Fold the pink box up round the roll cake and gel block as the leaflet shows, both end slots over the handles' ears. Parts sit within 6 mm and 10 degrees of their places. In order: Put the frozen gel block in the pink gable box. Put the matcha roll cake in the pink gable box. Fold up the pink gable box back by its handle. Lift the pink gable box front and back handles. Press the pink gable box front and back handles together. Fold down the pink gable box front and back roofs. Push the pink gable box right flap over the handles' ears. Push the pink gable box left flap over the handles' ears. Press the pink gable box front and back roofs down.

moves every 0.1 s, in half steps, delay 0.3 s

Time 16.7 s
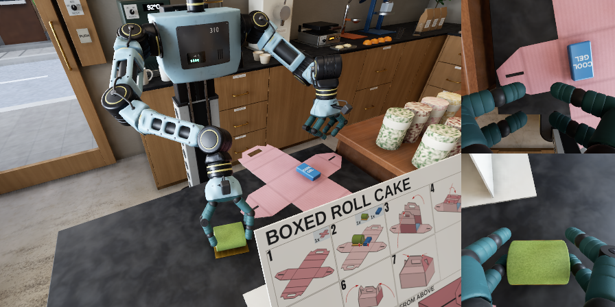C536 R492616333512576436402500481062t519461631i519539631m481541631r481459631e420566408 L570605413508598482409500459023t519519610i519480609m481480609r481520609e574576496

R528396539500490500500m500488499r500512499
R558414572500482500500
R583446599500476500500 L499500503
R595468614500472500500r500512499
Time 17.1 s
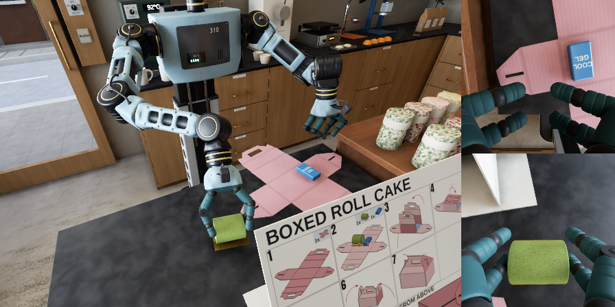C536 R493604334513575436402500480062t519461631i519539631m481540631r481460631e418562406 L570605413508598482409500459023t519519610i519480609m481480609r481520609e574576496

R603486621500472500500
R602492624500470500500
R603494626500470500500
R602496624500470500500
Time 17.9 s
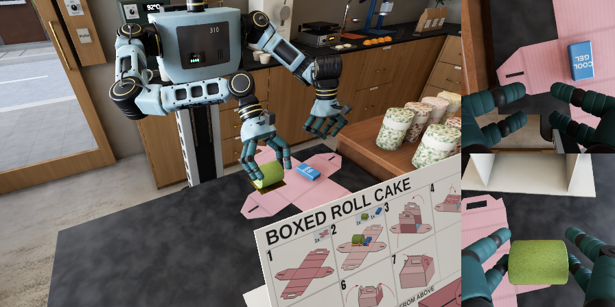C536 R525594371532575442413499451062t519461631i519539631m481539631r481461631e431562408 L570605413508598482409500459023t519519610i519480609m481480609r481520609e574577496

R554562534500486500500
R530556509m500489500
R512536499
hold
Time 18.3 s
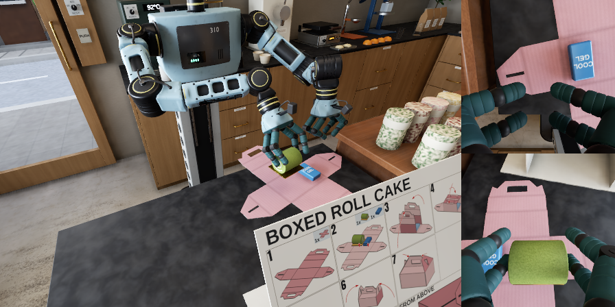C536 R538600383538575446419500442062t519461631i519539631m481539631r481461631e441562412 L570606414508598481409500459023t519519610i519480609m481480609r481520609e574576496

R497506499
hold
Rm500490499r500511499
hold
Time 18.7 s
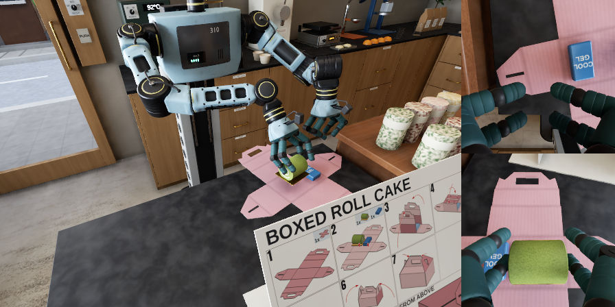C536 R541606383539575447420499440062t519461631i519539631m481539632r481461631e443563413 L570606413508598481409500459023t519519610i519480609m481480609r481520609e574577496

hold
hold
R496498501
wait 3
R498512501e504496499
R500526500502502499500m500491498e507494500
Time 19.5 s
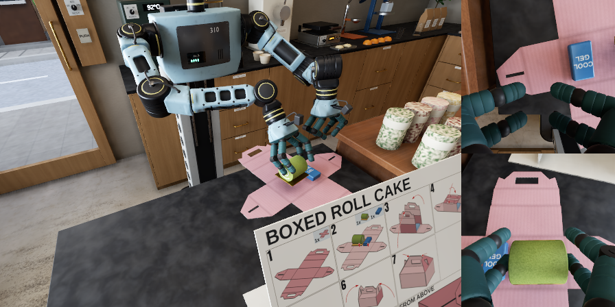C536 R541606383539575447420499440062t519461631i519539631m481539631r481461631e442564413 L570606414508598481409500459023t519519610i519480609m481480609r481520609e574577496

R500540500r500510499e507498503
R497544499
R496540501
R496532501
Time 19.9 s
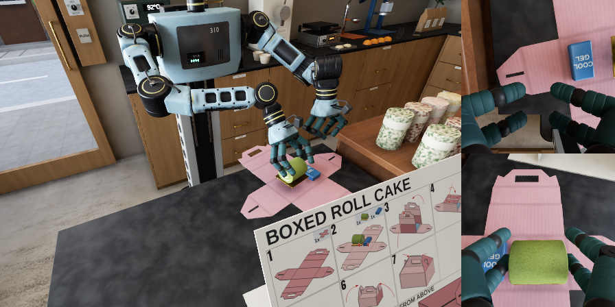C536 R541610383539575447420500440062t519461631i519539631m481539631r481461631e443563413 L570606414508598481409500459023t519519610i519480609m481480609r481520609e574577496

R497520502
hold
Rm500491500
hold
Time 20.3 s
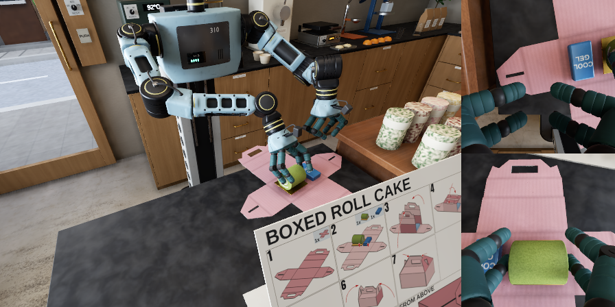C536 R541616383539576448420500440062t519461631i519539631m481539630r481461631e443565414 L570606413508598481409500459023t519519610i519480609m481480609r481520609e574577496

Rr500509500
hold
Rt500498500i500502500m500501501r500498501
Rt500492501i500508501m500505501r500492501
Rt500483501i500513501m500517501r500484501
Rt500478500i500522500m500519501r500477500
Rt500484499i500516499m500520499r500483499
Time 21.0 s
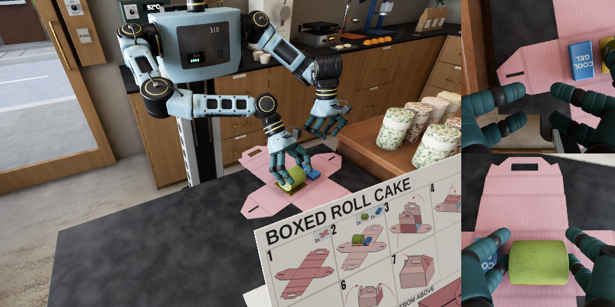C536 R541616383539576448420500440067t519458632i519542632m481542631r481459632e443565414 L570606414508598481409500459023t519519610i519480609m481480609r481520609e574577496

Ri500510499
Rt500495499i500508499m500507499r500494499
hold
hold
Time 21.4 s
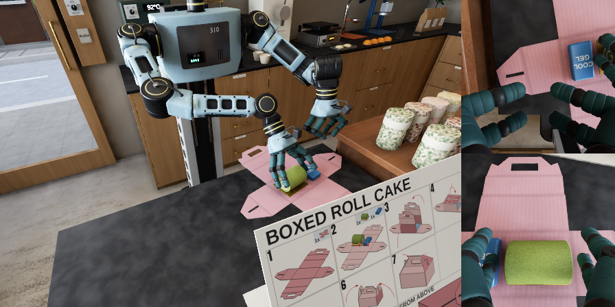C536 R541616383539576448420500440107t519437632i519560632m481563632r481438632e443565414 L570606414508598481409500459023t519519610i519480609m481480609r481520609e574577496

R489476509t500512500i500489500m500488500r500511500
R483452521500502500500m500488500
R471422536502504499500t500511499i500489499m500489499r500511499
R462408552506512498500t500510499i500490499m500490499r500510499
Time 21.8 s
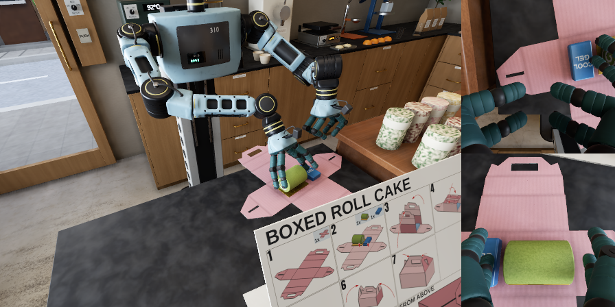C536 R541615383539576448420500440111t519437632i519564632m481564632r481436632e443565414 L570606414508598481409500459023t519519610i519480609m481480609r481520609e574577496

R455422566516530499500t500512497i500490499m500489499r500510499
R454448579527550497500t500513491i500488494m500488494r500512494
R453480582534566497500t500517484i500487488m500487488r500513488e527498511
R456502582538574496500t500515484i500483483m500483483r500517483e532494512
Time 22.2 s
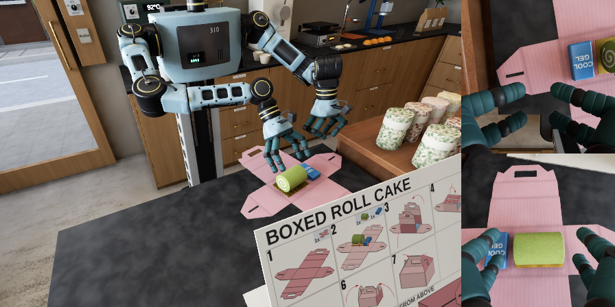C536 R535602391535578448415504448076t519455629i519548631m481547631r481453631e439561410 L570605414508598481409500459023t519519610i519480609m481480609r481520609e574577496

R457514579541578497500t500511488i500486485m500486485r500514485e531490511
R458520578541578497500t500508493i500490489m500490489r500510489e528490510
R458520578541578497500t500508496i500492493m500492493r500508493e519502511
R457520577541580497500t500503498i500492496m500492496r500508496e514506510
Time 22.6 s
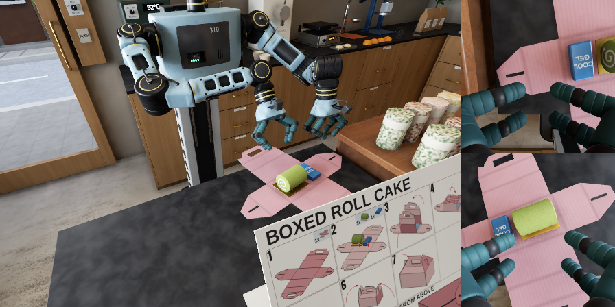C536 R529602403521586453403513481042t519472613i519531616m481530616r481469616e443561412 L570606414508598481409500459023t519519610i519480609m481480609r481520609e574576496

R456522578543580496500t500504499i500498498m500498498r500502498e504510507
R457522577543580496500t500502500i500496499m500496499r500504499e496506501
R455524576543578496500t500502499i500497498m500497498r500503498e488506496
R456526575543578496500t500501500i500497500m500497500r500503500e481514496
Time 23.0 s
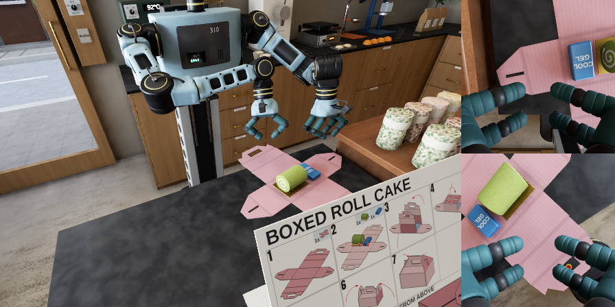C536 R522605415506595468405516527028t519478609i519522609m481522609r481478609e445561413 L570606414508598481409500459023t519519610i519480609m481480609r481520609e574576496

R458542571540574495500t500502499i500497498m500497498r500503498e471532500
R463558563535566496500t500500501i500500501m500500501r500500501
R472566545525546498500i500500501r500500501
R483560526i500500501
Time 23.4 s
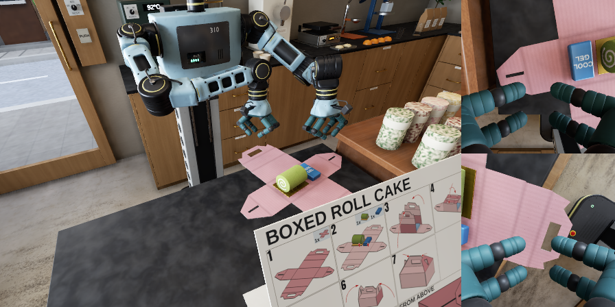C536 R515611428501600491429507570022t519481608i519519608m481519608r481481608e442564413 L570606414508598481409500459023t519519610i519480609m481480609r481520609e574577496

R492542510
R496522505503502501500
hold
hold
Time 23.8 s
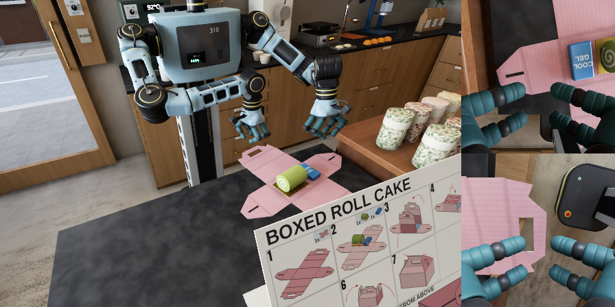C536 R513620433500600499440501580023t519481609i519520609m481520609r481480609e438570414 L570605414508598481409500459023t519519610i519480609m481480609r481520609e574577496

hold
R497516499494500494500
R498534501489500491500
R498550501486500490500
R498554501488500489500
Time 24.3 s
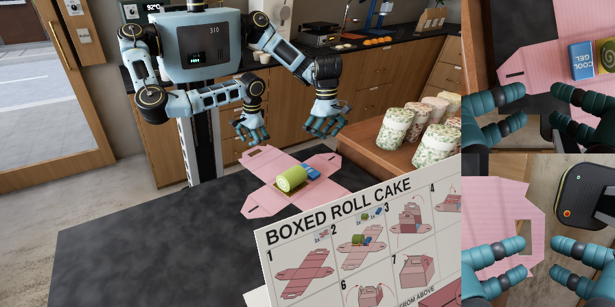C536 R512621433500600500440500580023t519481609i519519609m481520609r481480609e438570414 L570606414508598481409500459023t519519610i519480609m481480609r481520609e574577496

R498548501
R498538501
R498524501
R496512501
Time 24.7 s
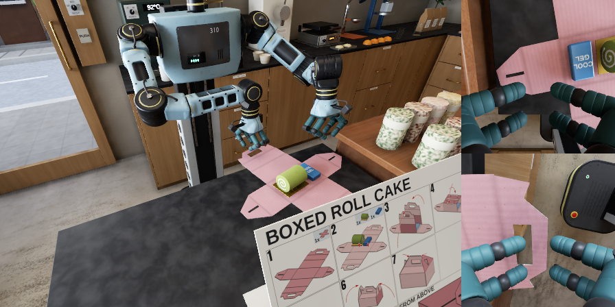C536 R513628433505600493441508580023t519481609i519519609m481520609r481480609e436573415 L570606414508598481409500459023t519519610i519480609m481480609r481520609e574577496

hold
hold
hold
Rt500505500i500495500m500495500r500505500
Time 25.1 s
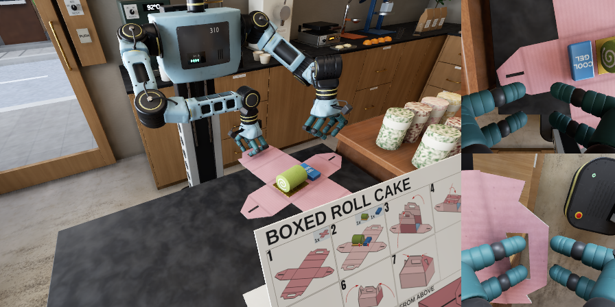C536 R513632433507599492441510580023t519481609i519519609m481520609r481480609e435574416 L570606414508598481409500459023t519519610i519480609m481480609r481520609e574577496

hold
Rt500505500i500495500m500495500r500505500
Rt500500499i500500499m500495500r500501500
Rt500503498i500496497m500496497r500504497
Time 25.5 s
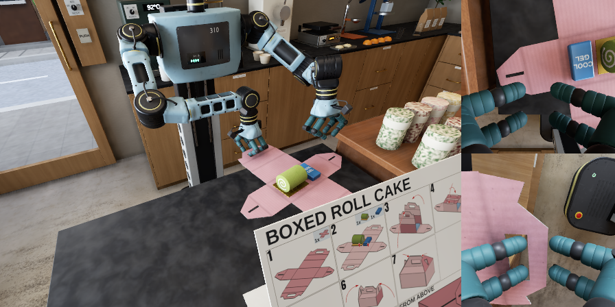C536 R513632433507599492441510580017t519484610i519517609m481517609r481483609e435574416 L570606414508598481409500459023t519519610i519480609m481480609r481520609e574577496

Rt500506496i500491494m500492494r500508494
Rt500508494i500488492m500489491r500512491
Rt500507495
Rt500506497i500490494r500509495
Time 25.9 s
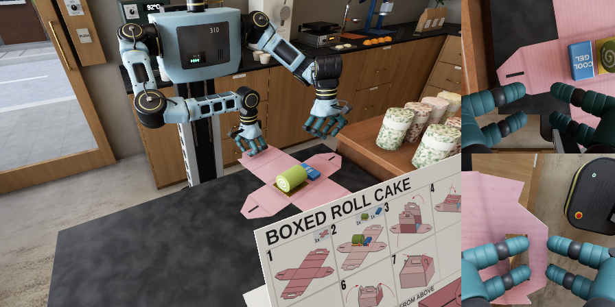C536 R513632433507599492441510580014t519485609i519515608m481515609r481485609e435574416 L570606414508598481409500459023t519519610i519480609m481480609r481520609e574577496

Rt500505498m500493496
Rm500492495r500509495
R498498501500500500500
hold
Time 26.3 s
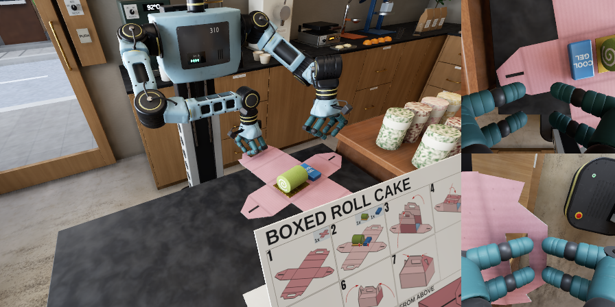C536 R513632433506599492441510580007t519488607i519511607m481512607r481488607e435574416 L570606414508598481409500459023t519519610i519480609m481480609r481520609e574577496

Rt500506497i500491495m500491495
R498494501504500502500
R498484501510500508500
R482478491514494510500
R456478474514482510500
R428484454509470506500t500507495i500490493m500490493r500510493
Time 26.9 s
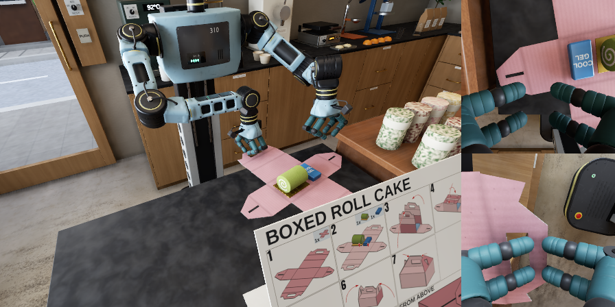C536 R513632433505600493441509580007t519489608i519511608m481511608r481489608e436574416 L570606414508598481409500459023t519519610i519480609m481480609r481520609e574577496

R407490437505462504500
R395494426501456502500
R392496418501454502500
R393498412500452500500
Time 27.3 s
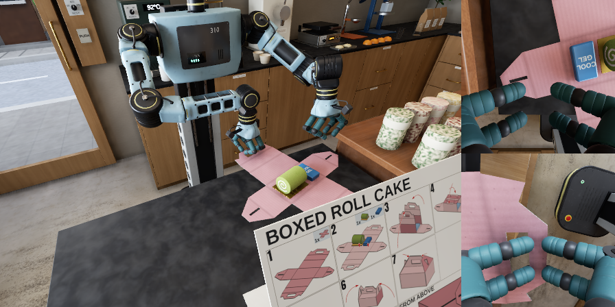C536 R506629428501600500432501574006t519489608i519511608m481511608r481489608e428571412 L571606414508598481409500459023t519519610i519480609m481480609r481520609e574577496

R399500406500452500500
R403500401500450500500
R408498398498450501500
R413498395498450501500
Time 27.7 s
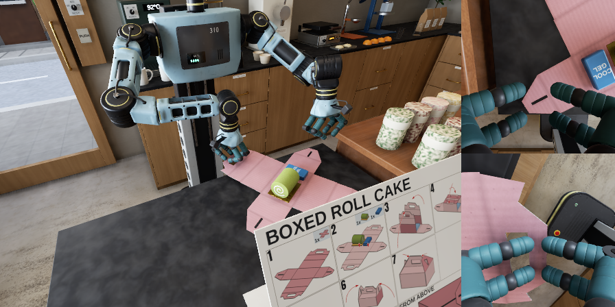C536 R487629413501600500414500551006t519489608i519511608m481511608r481489608e411567408 L570605413508598481409500459023t519519610i519480609m481480609r481520609e574577496

R419498390498450501500
R426500386500448500500
R431498382500446500500t500503499i500491494m500491494r500512492
R438498378498444501500t500502501m500491494
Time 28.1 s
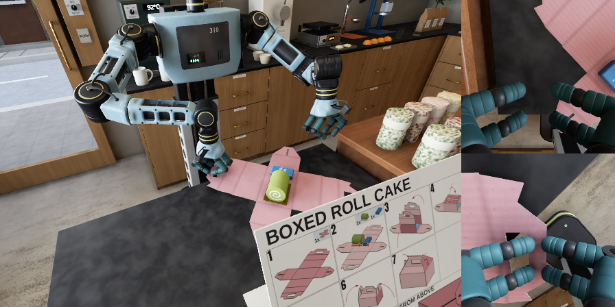C536 R475629398500600500404500528003t519491607i519510607m481511608r481488608e398561408 L570605413508598481409500459023t519519610i519480609m481480609r481520609e574577496

R444498376498444501500
R453498375497442499500t500502500i500492495m500491494r500513492
R462500374497440499500t500503500m500493496r500507497
R471502387497446499500t500503499i500492495
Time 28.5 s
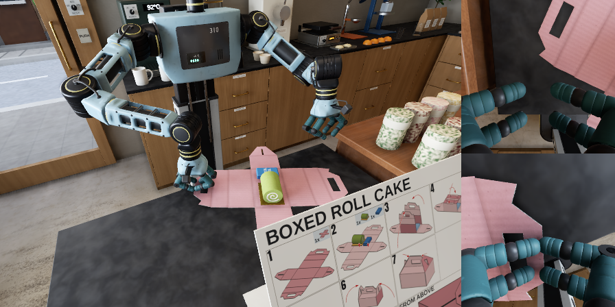C536 R463629377500600501400500494000t519495605i519506606m481506606r481494605e395558408 L570605413508598481409500459023t519519610i519480609m481480609r481520609e574577496

R480506412498458501500m500492495r500507496
R487506444498472501500t500504499
R494504473i500492494m500492494
hold
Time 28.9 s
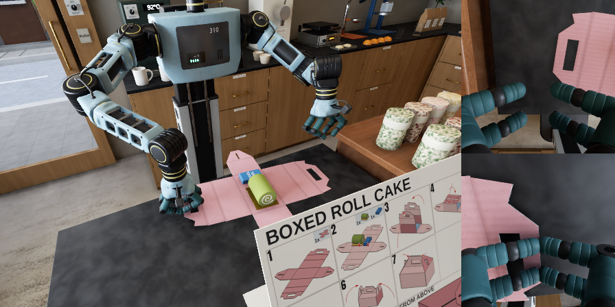C536 R458629359501600501405501468000t519495605i519506607m481506607r481495606e400557406 L570605413509598481409500459023t519519610i519480609m481480609r481520609e574577496

R499500498i500491493r500508495
Rt500504498m500491494
hold
R499496503500498500500i500491493 L497498499
